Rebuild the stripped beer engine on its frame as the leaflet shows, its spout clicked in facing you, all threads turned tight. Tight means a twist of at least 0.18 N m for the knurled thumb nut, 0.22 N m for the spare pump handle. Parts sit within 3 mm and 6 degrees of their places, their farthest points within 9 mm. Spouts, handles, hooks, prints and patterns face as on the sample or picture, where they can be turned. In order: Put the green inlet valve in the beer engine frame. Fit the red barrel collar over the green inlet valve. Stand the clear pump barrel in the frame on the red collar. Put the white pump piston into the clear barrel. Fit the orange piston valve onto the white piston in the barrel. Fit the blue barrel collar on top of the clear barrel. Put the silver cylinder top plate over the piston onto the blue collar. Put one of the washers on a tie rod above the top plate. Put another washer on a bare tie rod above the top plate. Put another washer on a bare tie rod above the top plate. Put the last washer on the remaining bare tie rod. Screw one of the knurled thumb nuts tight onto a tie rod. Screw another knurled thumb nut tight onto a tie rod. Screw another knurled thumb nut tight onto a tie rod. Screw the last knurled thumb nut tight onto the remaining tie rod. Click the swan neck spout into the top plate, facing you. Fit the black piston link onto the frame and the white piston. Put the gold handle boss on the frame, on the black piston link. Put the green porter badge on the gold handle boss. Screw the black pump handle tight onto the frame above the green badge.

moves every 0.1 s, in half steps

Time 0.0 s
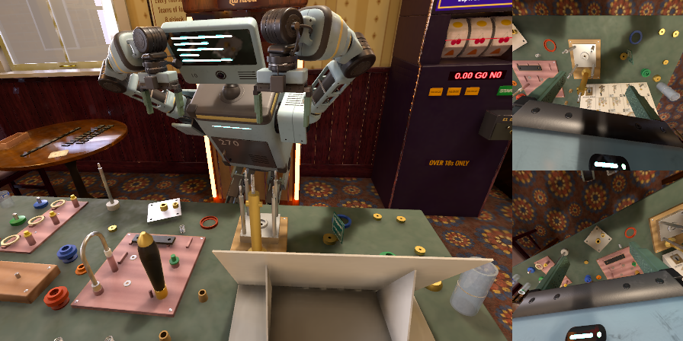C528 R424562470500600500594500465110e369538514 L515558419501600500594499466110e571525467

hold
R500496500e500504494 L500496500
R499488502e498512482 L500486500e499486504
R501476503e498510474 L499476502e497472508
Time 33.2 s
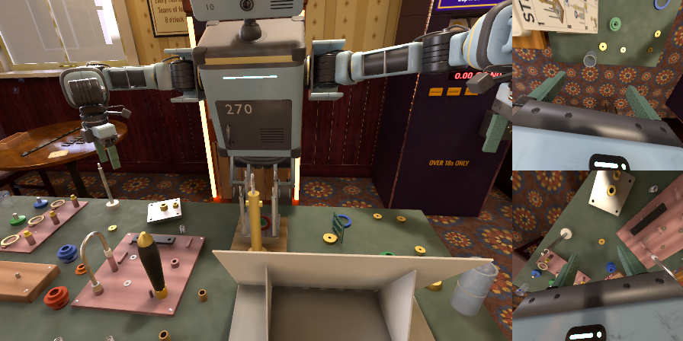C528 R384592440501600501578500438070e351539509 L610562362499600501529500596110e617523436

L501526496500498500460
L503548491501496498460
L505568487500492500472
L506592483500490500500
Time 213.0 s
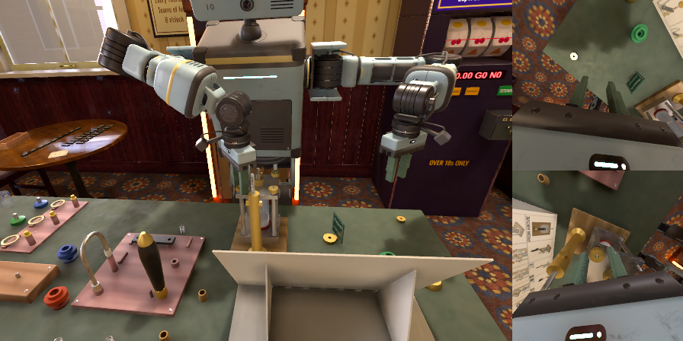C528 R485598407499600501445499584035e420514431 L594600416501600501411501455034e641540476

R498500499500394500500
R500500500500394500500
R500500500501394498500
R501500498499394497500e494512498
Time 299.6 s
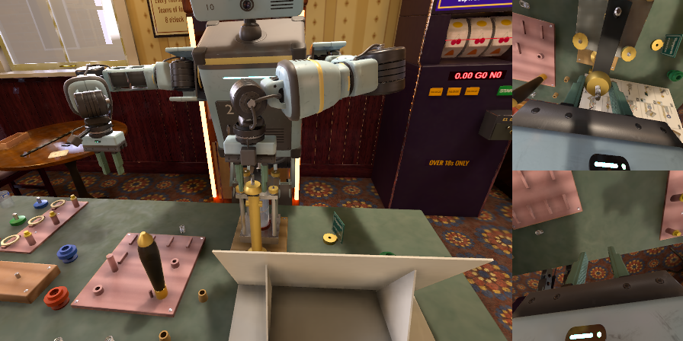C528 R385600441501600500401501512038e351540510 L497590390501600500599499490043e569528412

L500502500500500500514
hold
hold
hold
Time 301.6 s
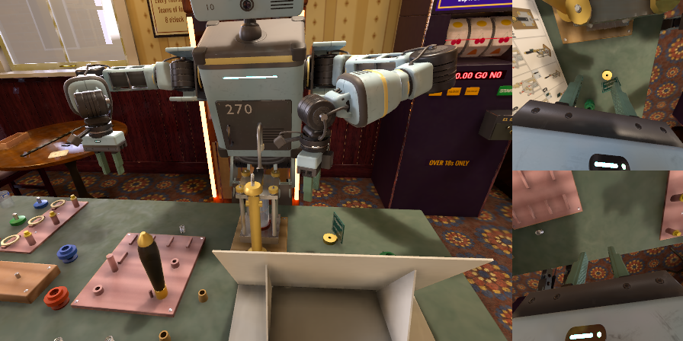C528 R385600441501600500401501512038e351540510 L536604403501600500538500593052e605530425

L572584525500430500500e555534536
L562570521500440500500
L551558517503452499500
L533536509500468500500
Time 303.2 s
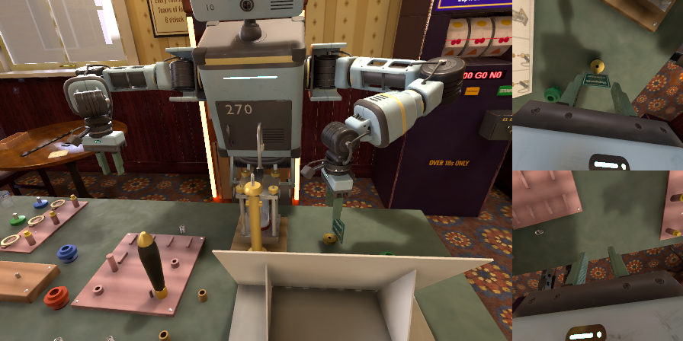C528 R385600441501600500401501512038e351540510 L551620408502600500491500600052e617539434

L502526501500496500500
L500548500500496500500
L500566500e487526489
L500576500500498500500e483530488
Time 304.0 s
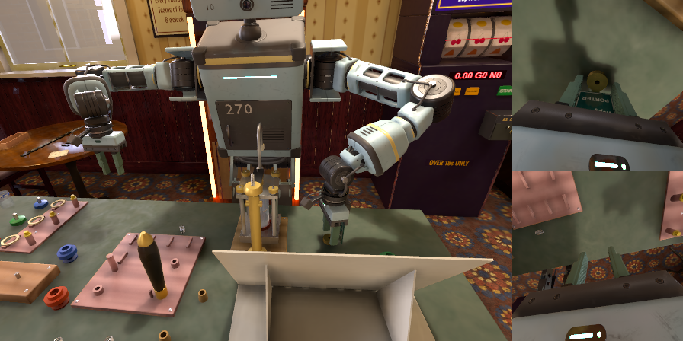C528 R385600441501600500401501512038e351540510 L551645407502600501488500599052e612551430

L500524500
L500510500
L500504500
L500504500500500500460
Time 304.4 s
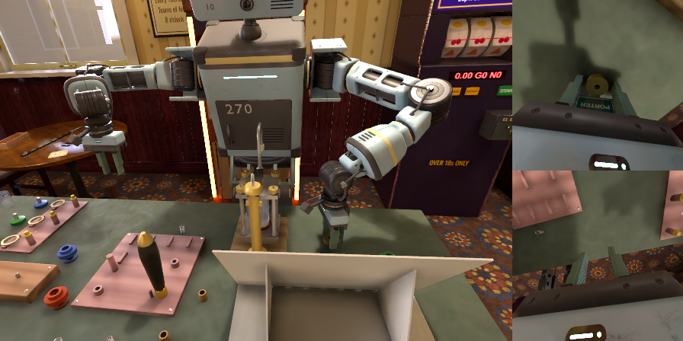C528 R385600441501600500401501512038e351540510 L551647408502600500488500599052e611552430

L500504500500500500460
L500504500500500500460
L500504500500500500490
L500504500500500500490
L500504500500500500490
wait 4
L501494498500502500500
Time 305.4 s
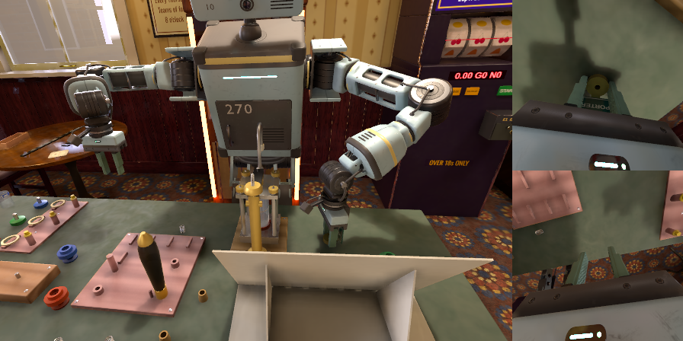C528 R385600441501600500401501512038e351540510 L551647408502600500488500599037e611552430

L499478497500504500500
L491452497500508500500
L483430494500516500500
L468412489500532500500
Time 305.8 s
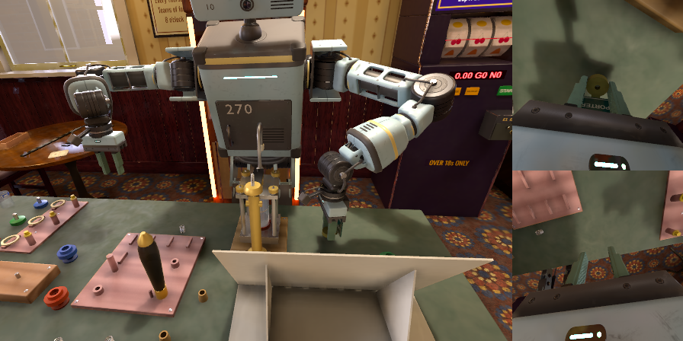C528 R385600441501600500401501512038e351540510 L549638407502600500495500600037e612548430

L454402486500546500500e479450480
L443398482500556500500e465442471
L437398481501562498500
L434400482501566498500
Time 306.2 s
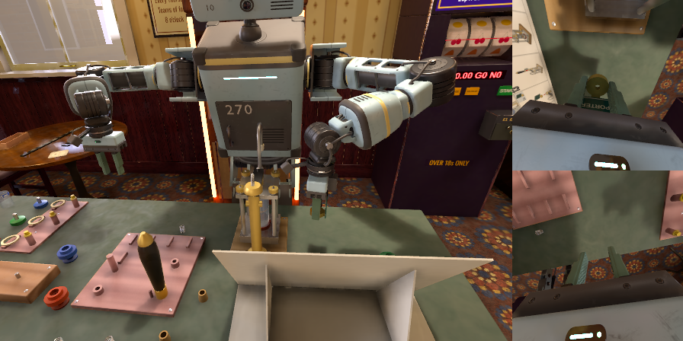C528 R385600441501600500401501512038e351540510 L537616403502600500535500594037e605537425

L433400479500568500500
L433404479502568501500
L431404479502568501500
L431402479500568500500e439454481
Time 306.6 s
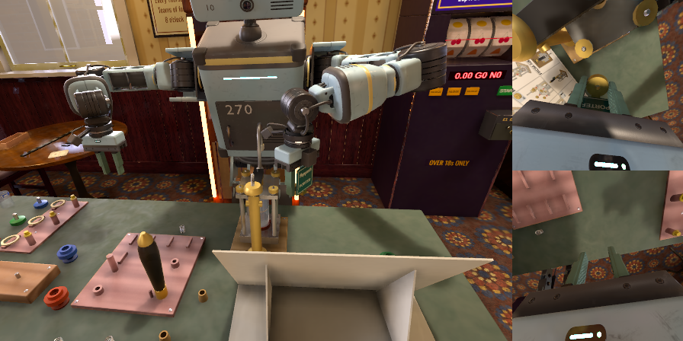C528 R385600441501600500401501512038e351540510 L522594399501600501577499564037e594527419

L431406479498568499500e436452484
L429420478500570500500e433462486
L431442479500568500500
L435466480500564500500
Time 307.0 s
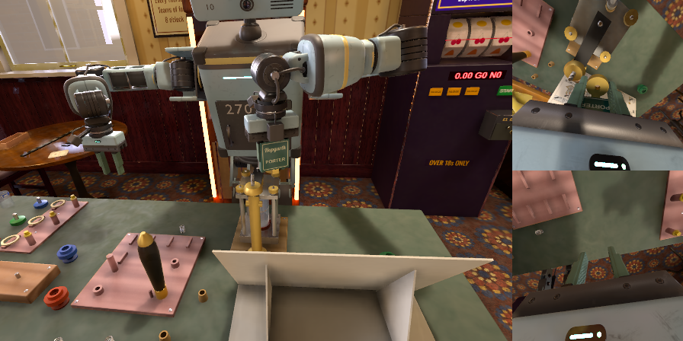C528 R385600441501600500401501512038e351540510 L507576394501600500599499517037e579519416

L444492483500556500500
L460504488499542502500
L474506491499526502500
L489504496500512500500
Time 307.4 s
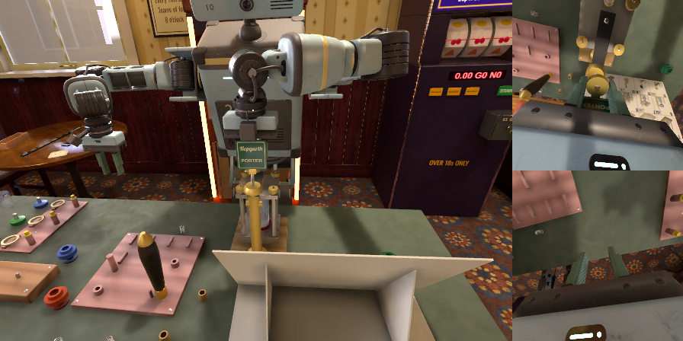C528 R385600441501600500401501512038e351540510 L497575391501600500599499484037e570521414

L496502499500504500500
L500500500
hold
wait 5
L500508500
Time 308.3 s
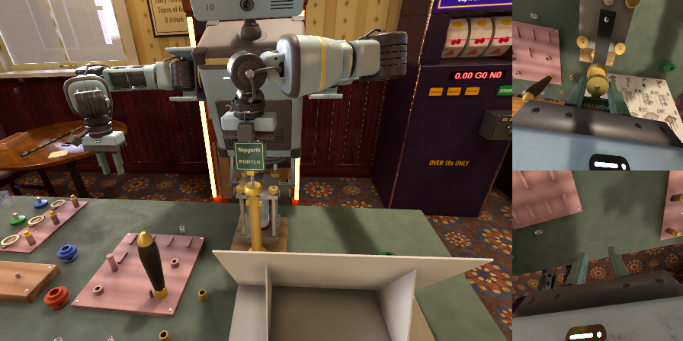C528 R385600441501600500401501512038e351540510 L497576391501600501598499482037e569521414

L500514500498500499500
L500518500
L500518500
L500516500
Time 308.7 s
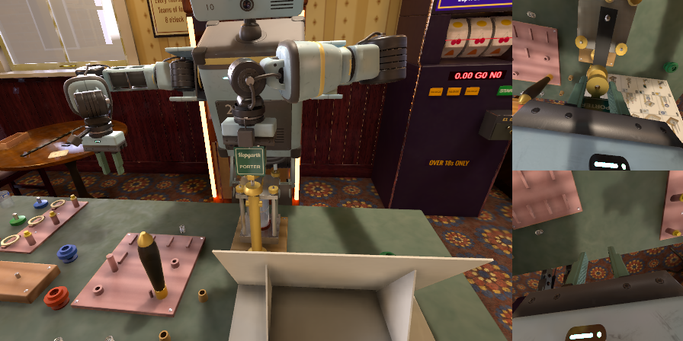C528 R385600441501600500401501512038e351540510 L497579391501600500598499482037e569523413

L500512500
L499508502
hold
hold
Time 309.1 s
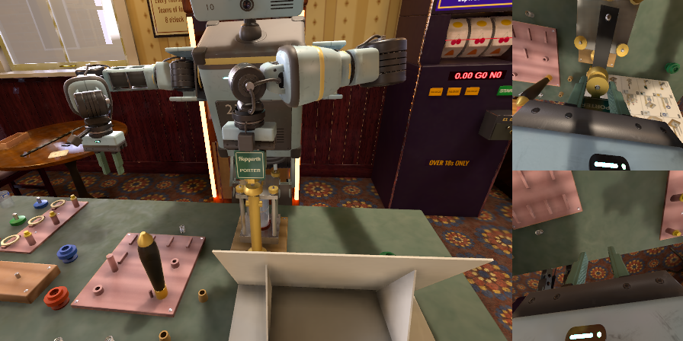C528 R385600441501600500401501512038e351540510 L497581391501600500598498482037e569524413

hold
R505500491500494500500 L500510500
R513498481500488500522 L500518500
R524494466500478500500 L500522500e498502499
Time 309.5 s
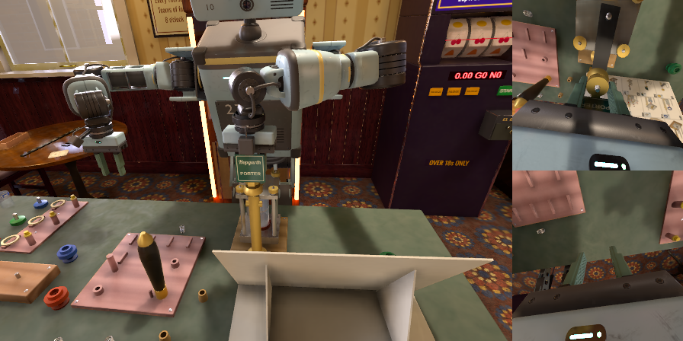C528 R387600438501600500400501506050e351539507 L497584391501600500598499482037e569525413

R535492448498470499500e506474434 L500518500e500502500
R547490430498458499500 L502510501
R556488418500448500500 L500504500502500501513
R563488409500444500500
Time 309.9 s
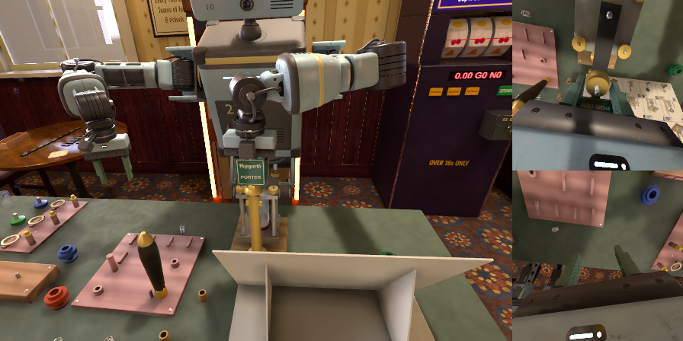C528 R397597422501600500404501472060e354533489 L497586391501600500598499482050e569526413

R564486406500444500500 L500500500500500500500
R566486406500442500500 L500488500
R566486406498442499500e557480401 L500476500
R564488406498442499500e563482408 L500452500
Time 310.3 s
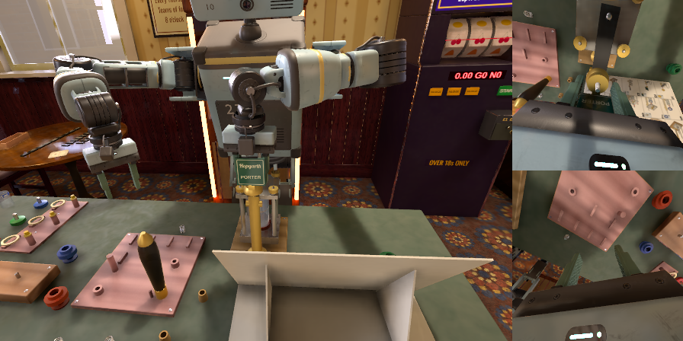C528 R411594401501600500425501434060e365528465 L497582391501600500598499482050e569525413

R562486405500442500500 L502432501
R564486406500442500500 L504420499
R563488408498442499500 L510424501
R561488409498442499500 L523444506
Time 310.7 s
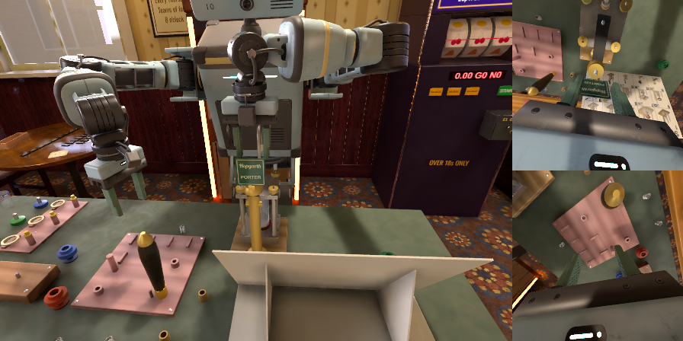C528 R423591382501600501456501410060e381527446 L498567391501600500598499482050e570517415

R557490414500446500500 L541470510e542482512
R550490428500454500500 L564500516e564492516
R538492443497464501500 L584522520
R524490460497476501500 L595534524
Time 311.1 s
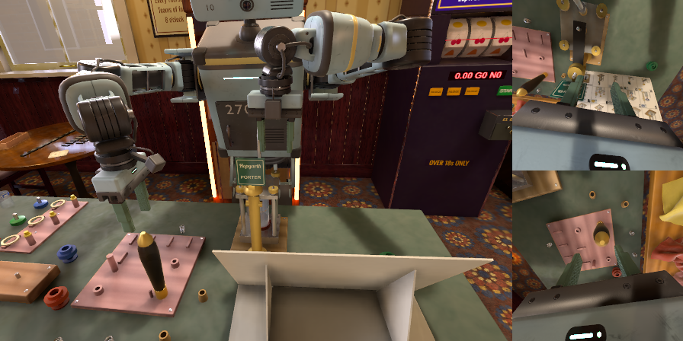C528 R435588365501600500492500400060e399529434 L513567395501600500598499482050e583516418

R514500477500486500500 L605546527
R506500489498494499500 L607544528
L609544529500500500500e600526553
R498500499500500500500 L609544529
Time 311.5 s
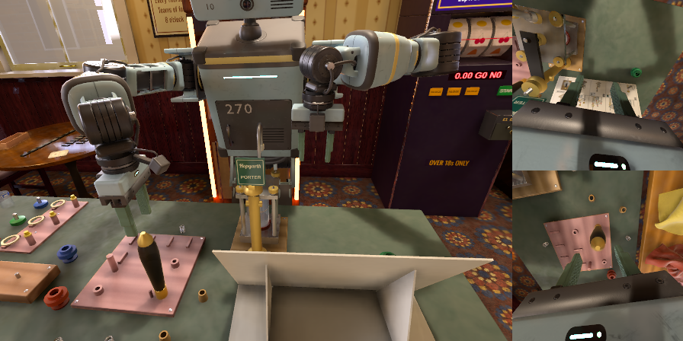C528 R436588363501600500497500400060e403530433 L537577402501600500598499482050e606523427

L609544527
L609548527
L607542526
L607542528
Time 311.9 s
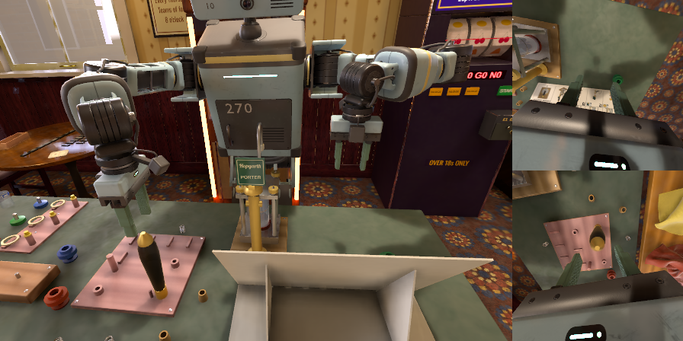C528 R436588363501600500497500400060e404530433 L558586407500600500598500482050e625531444

L607544526
L607544526
L604542525
L590536522
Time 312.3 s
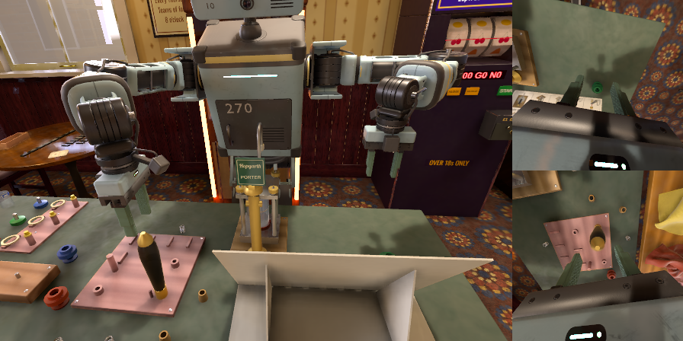C528 R436588363501600500497500400060e404530433 L584596414500600501598500482050e638538465

L572528518
R500500500 L549520510
L530512506
L514506503
